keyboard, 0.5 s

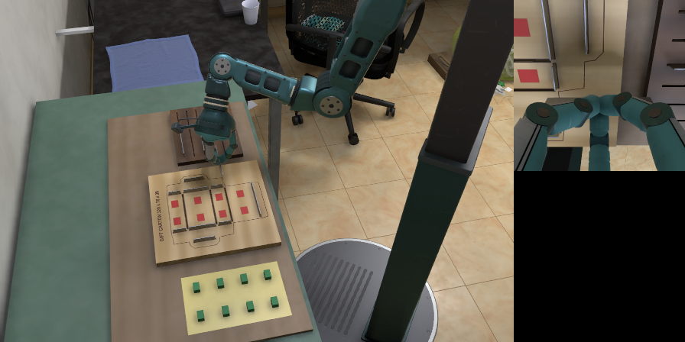R -103 938 969, 0 100 0, 31 0 95, 0, tips 0 -6 151, 6 3 151, -8 5 152. Base. Camera 1016, 0 71 70, 100 0 0

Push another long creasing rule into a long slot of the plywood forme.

> d20 f5 s89 z19
